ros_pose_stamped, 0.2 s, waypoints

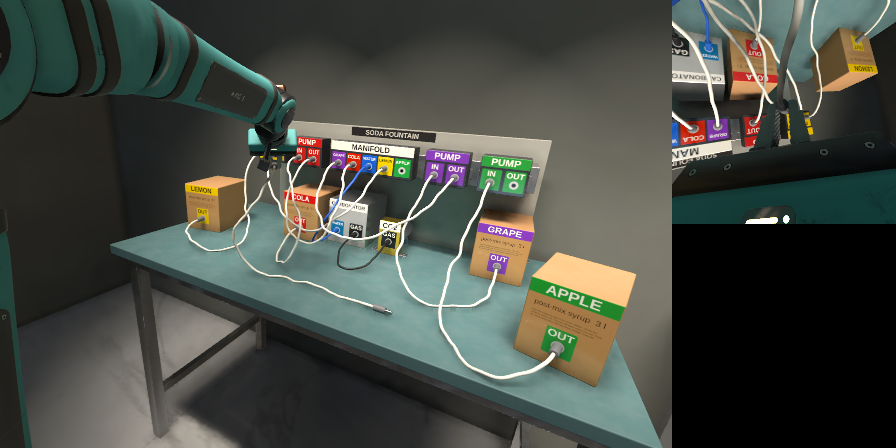R 821 127 1063, 71 33 -62, -44 90 -4, 13. Base. Camera 8 -289 1198, 91 27 -31, 30 -95 6
pose: {position: {x: 0.8208, y: 0.1267, z: 1.0627}, orientation: {x: -0.212, y: 0.876, z: 0.083, w: 0.425}}
gripper: {position: 0.0133}
base: {forward: 0.0000, left: 0.0000, turn_left: 0.000}

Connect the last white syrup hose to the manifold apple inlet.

pose: {position: {x: 0.8325, y: 0.0439, z: 1.0734}, orientation: {x: -0.121, y: 0.894, z: 0.044, w: 0.430}}
gripper: {position: 0.0003}
